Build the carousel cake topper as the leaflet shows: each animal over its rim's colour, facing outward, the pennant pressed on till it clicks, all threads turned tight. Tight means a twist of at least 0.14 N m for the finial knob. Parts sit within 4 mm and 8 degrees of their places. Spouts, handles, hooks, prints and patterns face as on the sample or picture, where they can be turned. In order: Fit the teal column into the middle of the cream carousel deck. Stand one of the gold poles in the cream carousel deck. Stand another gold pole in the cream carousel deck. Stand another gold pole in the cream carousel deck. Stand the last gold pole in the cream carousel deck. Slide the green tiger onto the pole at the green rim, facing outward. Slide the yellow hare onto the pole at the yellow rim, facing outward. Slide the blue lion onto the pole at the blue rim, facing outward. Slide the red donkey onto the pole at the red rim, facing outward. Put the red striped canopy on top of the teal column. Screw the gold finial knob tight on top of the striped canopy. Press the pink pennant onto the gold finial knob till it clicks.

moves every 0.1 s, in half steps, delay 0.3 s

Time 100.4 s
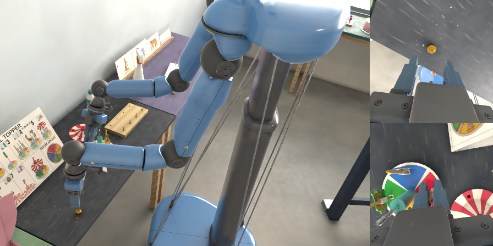C539 R430774544483591463408498539013e519707575 L436767461498600503501497600046e517709468

hold
R498492499
R497486501
R497480501
R497474501500500500521
R497464501
R497456501
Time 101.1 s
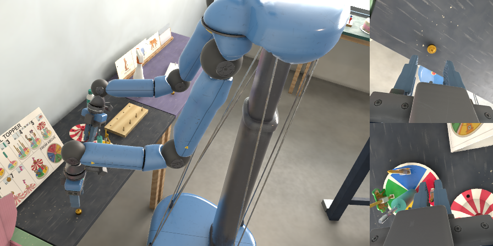C539 R430772544483591463408498539013e519707575 L436767461498600503501497600046e517709468

R499452502
R499454502500504500527
R494462513501516498500
R490474524503528497500
R486490533503534499500
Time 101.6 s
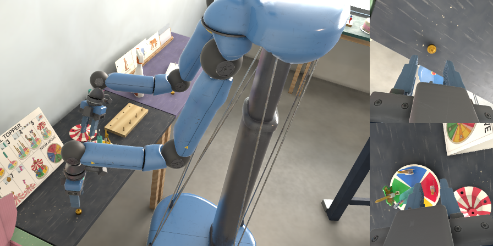C539 R429760544482591463408498539041e519707575 L436767461498600503501497600046e517709468

R484502539502534501500
R484510541500534500500
R484512539500534500500
R484514539499536502500
R484516539499536502500
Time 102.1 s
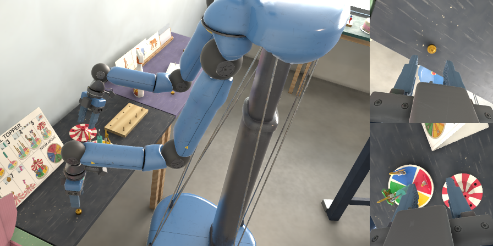C539 R425757552474592471422498563050e520707576 L436767461498600503501497600046e517709468

R487518538499534502500
R487520538499534504500
R488522536498534506500
R488524534496534505500
R488524530496532505500
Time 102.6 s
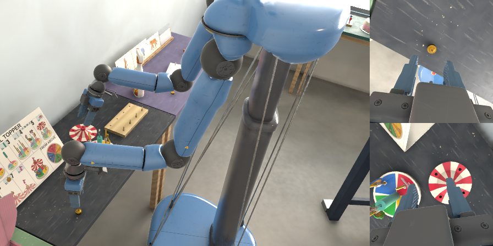C539 R421761563465591480447498585050e522708577 L436767461498600503501497600046e517709468

R490524524496530505500
R495520513496522505500
R498514506499514504500
R499506502
R500502500
